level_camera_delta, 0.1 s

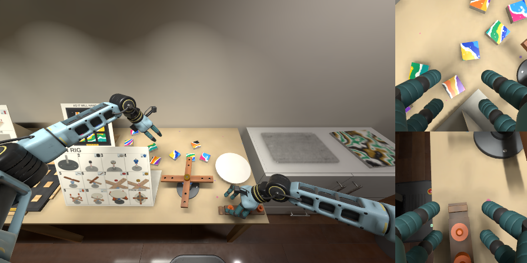R 141 610 200, -56 83 5, 9 0 100, 44, tips 19 -30 131, 19 30 131, -19 30 131, -19 -30 131. L -221 464 475, 24 94 24, 70 0 -71, 42, tips 19 29 131, 19 -29 131, -19 -28 131, -19 28 131. Base. Head 0 43. Camera 697, 0 68 73, 100 0 0

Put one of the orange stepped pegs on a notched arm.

R497517498500500500492t500505499i500492499m500493499r500507498 L500500500500500500500t500500500i500500500m500500500r500500500 B500500500
